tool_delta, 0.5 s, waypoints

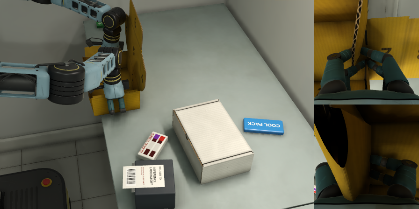R -153 1003 1046, 2 100 -10, -22 10 97, 11, tips 19 -15 106, 19 12 105, -19 13 105, -19 -15 106. L -203 988 1275, -19 98 -4, -17 1 98, 0, tips 18 -7 122, 19 -20 130, -19 -7 124, -19 7 124. Base. Camera 1003, -1 68 73, 100 1 0

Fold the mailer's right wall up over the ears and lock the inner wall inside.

R498500494487500500489t500513492i500486492m500486493r500519486 L500502510499503500500t500485486i500521492m500511496r500488495 B500500500
